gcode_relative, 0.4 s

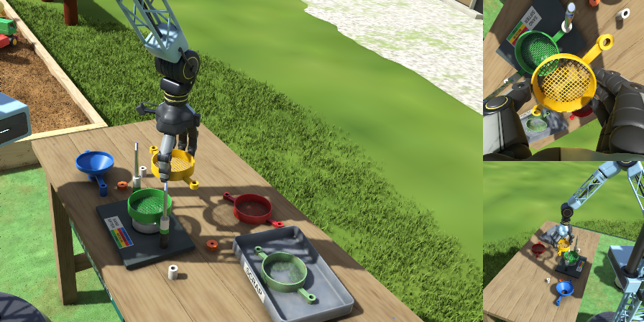R 405 486 951, 1 1 -100, -35 94 0, 108, tips 0 -66 176, 30 59 178, 0 65 178, -30 58 178. Base. Camera 1096 -392 1652, -41 75 -52, 83 54 12

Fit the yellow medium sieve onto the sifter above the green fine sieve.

G91 G1 X-18.5 Y-46.0 Z56.7 A-0.3 B0.5 C-7.0 S93.2
